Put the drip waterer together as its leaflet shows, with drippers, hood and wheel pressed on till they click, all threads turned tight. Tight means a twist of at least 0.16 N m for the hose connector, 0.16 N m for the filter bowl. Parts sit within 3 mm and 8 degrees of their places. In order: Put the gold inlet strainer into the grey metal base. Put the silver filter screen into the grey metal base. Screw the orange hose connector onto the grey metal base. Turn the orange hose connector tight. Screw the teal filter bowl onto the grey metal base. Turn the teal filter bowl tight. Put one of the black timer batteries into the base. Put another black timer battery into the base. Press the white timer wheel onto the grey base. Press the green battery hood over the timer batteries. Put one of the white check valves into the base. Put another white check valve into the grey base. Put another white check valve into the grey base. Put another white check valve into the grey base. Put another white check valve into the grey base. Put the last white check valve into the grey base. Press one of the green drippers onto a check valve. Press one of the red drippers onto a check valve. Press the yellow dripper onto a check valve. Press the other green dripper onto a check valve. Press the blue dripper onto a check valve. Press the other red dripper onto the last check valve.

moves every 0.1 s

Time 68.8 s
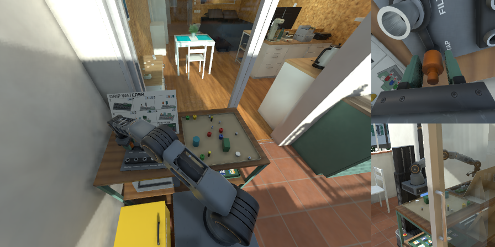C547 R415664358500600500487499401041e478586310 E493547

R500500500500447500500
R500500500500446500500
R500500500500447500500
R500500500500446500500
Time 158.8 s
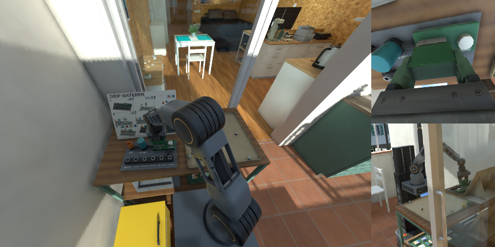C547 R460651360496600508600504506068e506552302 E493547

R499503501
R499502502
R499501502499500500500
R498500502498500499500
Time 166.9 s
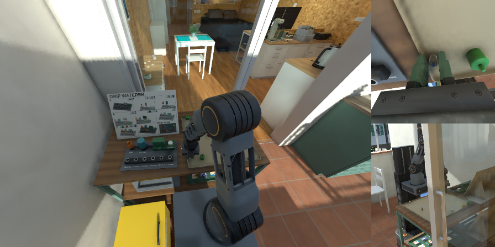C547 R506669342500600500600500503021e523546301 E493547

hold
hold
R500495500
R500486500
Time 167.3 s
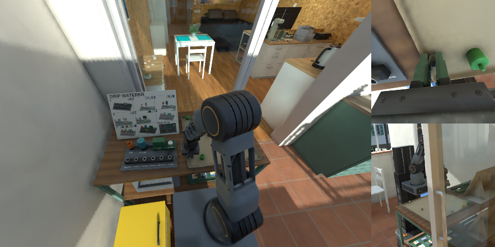C547 R506668342500600500600500503013e523546300 E493547

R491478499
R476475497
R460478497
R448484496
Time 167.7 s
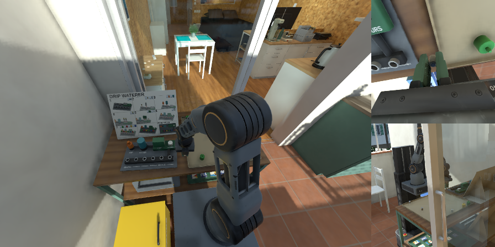C547 R497658341500600500600500503014e522543293 E493547

R442491495500499500500
R440496494
R438498495
R439499495
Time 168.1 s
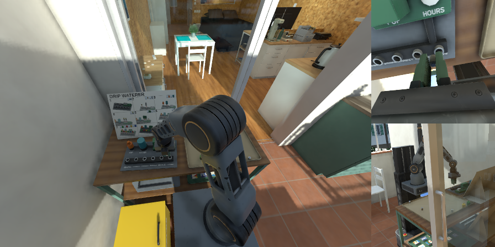C547 R471656339501600500600499504013e511546294 E493547

R440499495
R439499495499499501500
R438500495
R439501495
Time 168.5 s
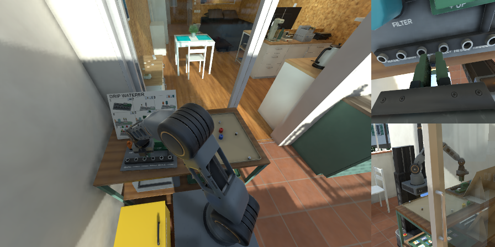C547 R445655337501600499600499505013e498554296 E493547

R443502495
R451503496
R461504497
R471505498
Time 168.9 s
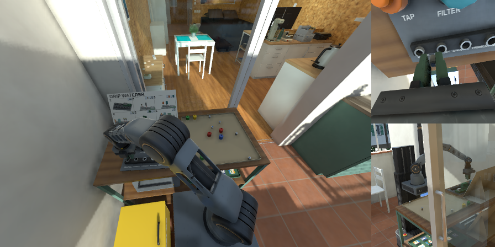C547 R425656336501600499600499505013e486564297 E493547

R480506498
R489507499
R495505500
hold
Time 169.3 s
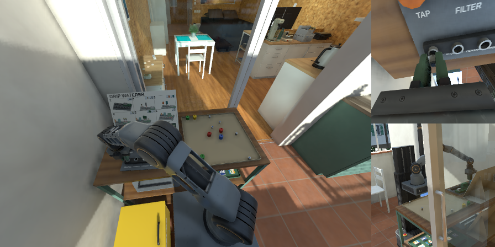C547 R417658335501600499600499505013e482569298 E493547

hold
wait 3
R501501500
R501503500
R501505500501500501500
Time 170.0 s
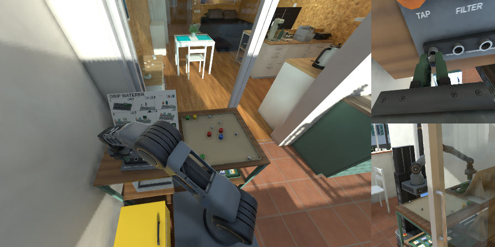C547 R417659335500600499600500505013e482569298 E493547

R501506500
R500505500
R500505501
R500506500
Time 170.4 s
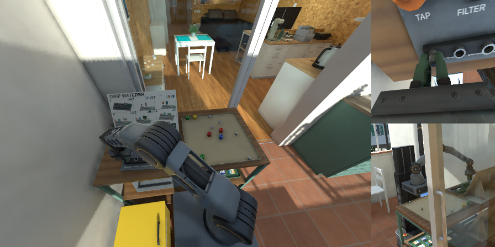C547 R418662335500600500600500505013e482569298 E493547

R500506500
R500506500
R500505500
hold
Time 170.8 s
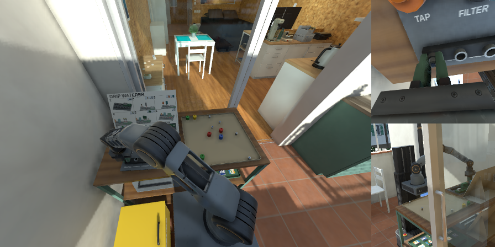C547 R417663335500600500600500505013e481570298 E493547

R500500500
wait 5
R500500500500500500513
hold
hold
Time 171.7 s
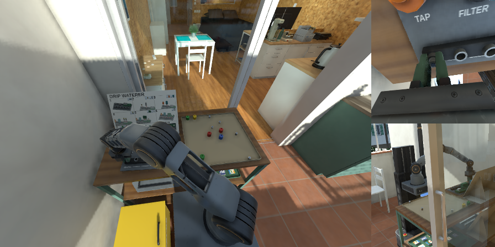C547 R417663335500600500600500505013e481570298 E493547

hold
hold
hold
hold
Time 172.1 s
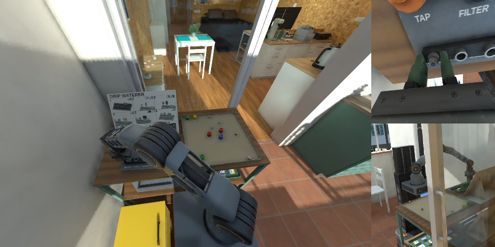C547 R417663335500600500600500505026e481570298 E493547

R501492500
R503482501
R511472505
R521466511
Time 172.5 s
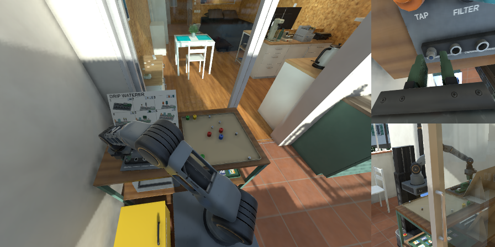C547 R419656336499600500600501505026e484566297 E493547

R536470518499499500500
R548478524
R555488528
R557494529
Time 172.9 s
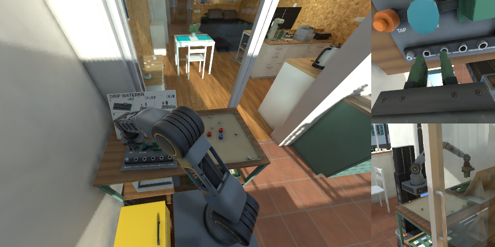C547 R438646345499600500600501506026e497556298 E493547

R558500529
R557504529501499499500
R558506529
R558507529
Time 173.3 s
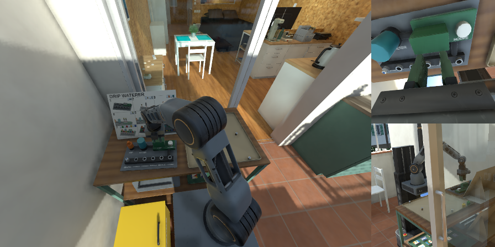C547 R463647357499600500600501507026e508551302 E493547

R557507529500500499500
R557508530
R557507530
R558508529
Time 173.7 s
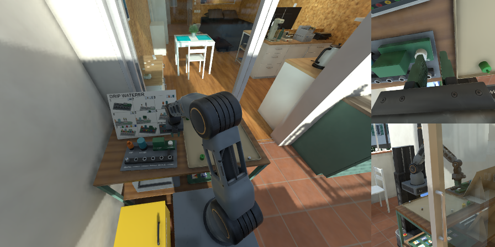C547 R488650370499600500600501507026e518551307 E493547

R557508528
R557508529500499499500
R557508530
R557508530
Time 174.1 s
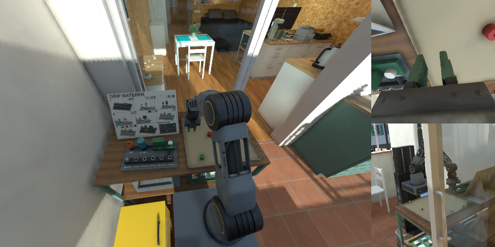C547 R513654382499600499600501508026e527554314 E493547

R557508529
R557509529
R550510526
R544510523
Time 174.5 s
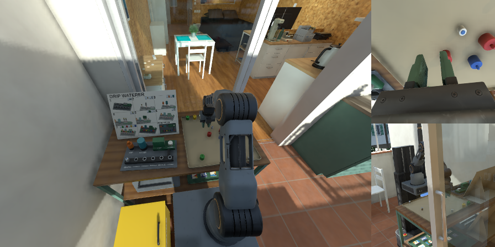C547 R537657393499600499600501508026e536561323 E493547

R533509517
R525508513
R515507508
R508506505
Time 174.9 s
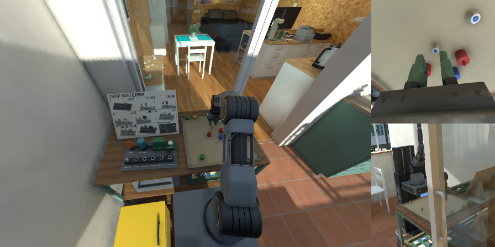C547 R548661399500600499600501508026e542566327 E493547

R503504502
hold
hold
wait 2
R500505500
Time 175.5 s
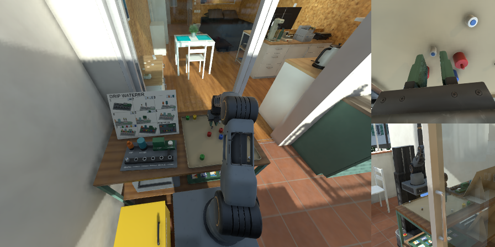C547 R549662400500600500600500508026e542567328 E493547

R500511500500499500500
R499515500
R499516499
R500512499
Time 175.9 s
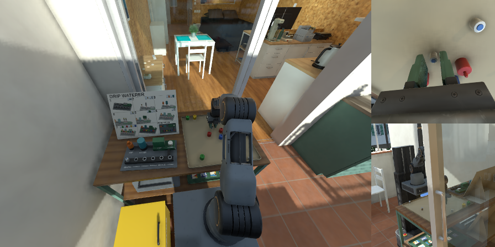C547 R549667399500600500600500509026e542569330 E493547

R500508500
hold
R500501500
hold
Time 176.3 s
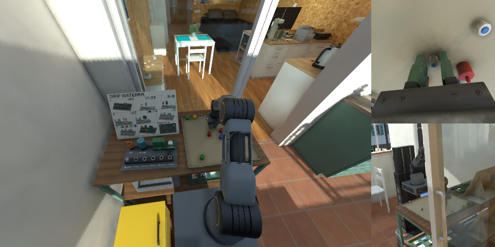C547 R549670399500600500600500509026e542570331 E493547

hold
hold
R500500500500500500474
hold
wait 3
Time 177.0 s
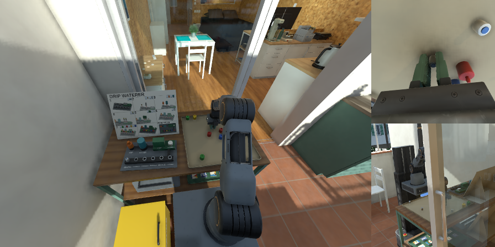C547 R549670399500600500600500509013e542570331 E493547

hold
R498495499
R495486497
R485480492
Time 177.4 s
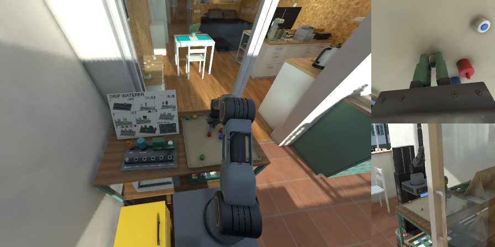C547 R548667399500600500600500509013e542569329 E493547

R471478484
R458478477500501500500
R449480472
R444483469
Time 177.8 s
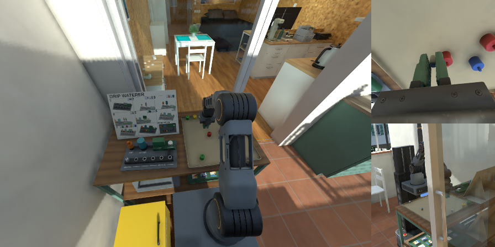C547 R534659392500600500600500508013e534559321 E493547

R442485468
R442487468
R442488468
R441489468
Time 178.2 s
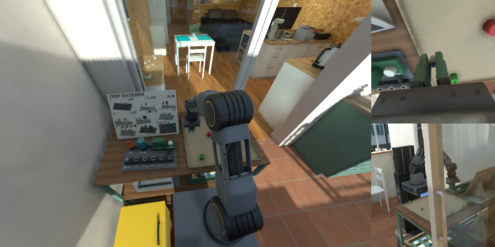C547 R506652376500600500600500508013e524551310 E493547

R442489468
R441489468500501501500
R441489468
R441489468
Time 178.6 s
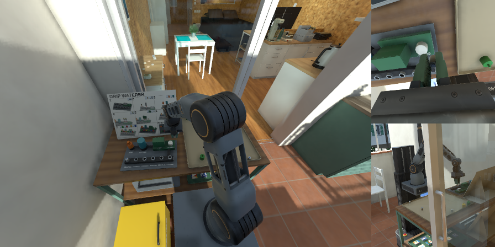C547 R481647363500600501600500507013e516549302 E493547

R441488468
R442490468
R440494468499501501500
R440500468
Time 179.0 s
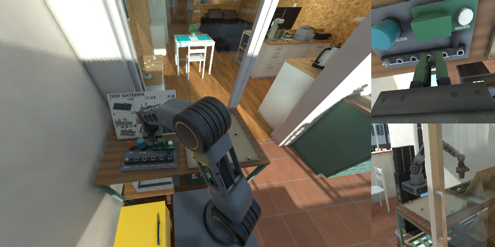C547 R455643349500600500600500506013e506550297 E493547

R442507469
R449516472
R460526479
R472530486
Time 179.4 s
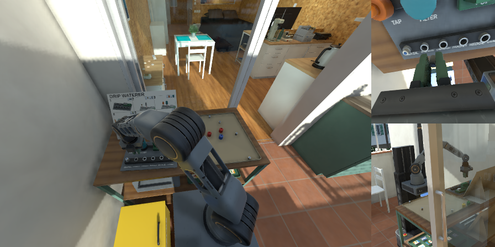C547 R434649338500600500600500506013e494556296 E493547

R485527493
R494522497
R498514499
R499507500
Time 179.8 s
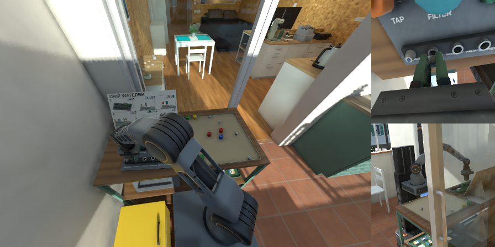C547 R430659336500600500600500506013e489561297 E493547

R500503500
hold
hold
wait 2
R500501500
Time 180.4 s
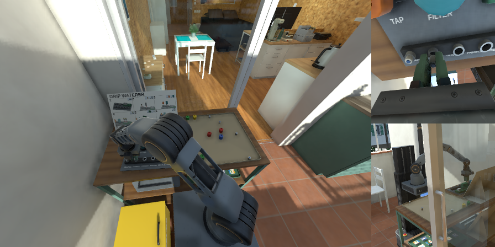C547 R429659336500600500600500506013e489562297 E493547

R500503500
R501505500
R501506500
R500506500
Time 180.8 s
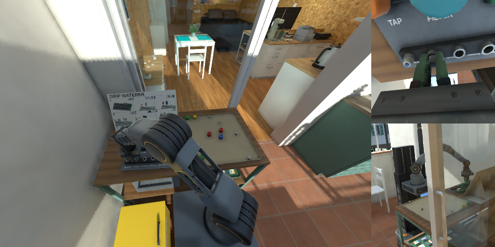C547 R430662336500600500600500506013e488562298 E493547

R500505500
R500505500
R500506500
R500506500
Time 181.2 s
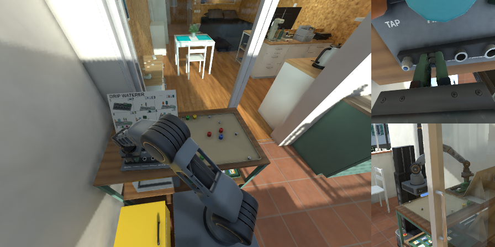C547 R429664336500600500600500506013e487563298 E493547

R500504500
hold
hold
R500500500
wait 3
R500500500500500500513
hold
hold
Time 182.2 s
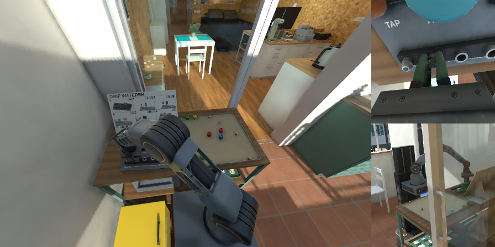C547 R429664336500600500600500506014e487564298 E493547

hold
hold
hold
R500498500
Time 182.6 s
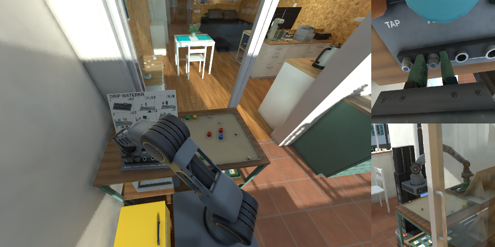C547 R429664336500600500600500506026e487564298 E493547

R501490500
R504481502
R515472508
R527468515499501499500
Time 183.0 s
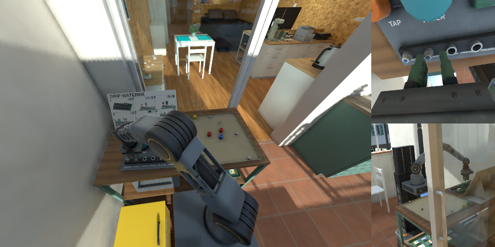C547 R434655338500600500600500506026e491559297 E493547

R541472524
R552481530500501500500
R558490533
R559496534500501499500
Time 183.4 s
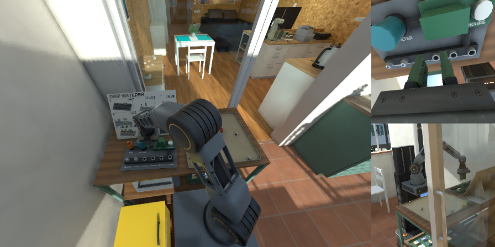C547 R453648349499600499600501504026e504552299 E493547

R558500535
R558502534501501499500
R559503534
R560504535500501500500
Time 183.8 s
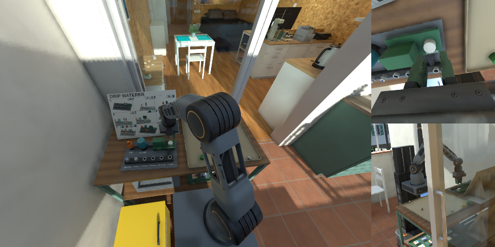C547 R482648365500600500600500503026e514550303 E493547

R559504535500501500500
R559504534
R560504534501501499500
R559505535
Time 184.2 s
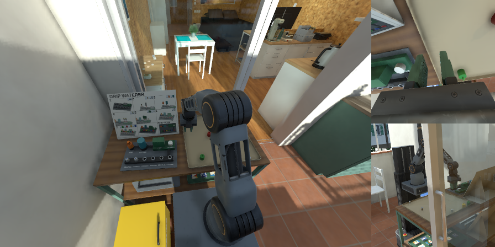C547 R508650380499600500600501501026e524552310 E493547

R559505535500501499500
R559505534500501499500
R559506535
R559507535501501499500
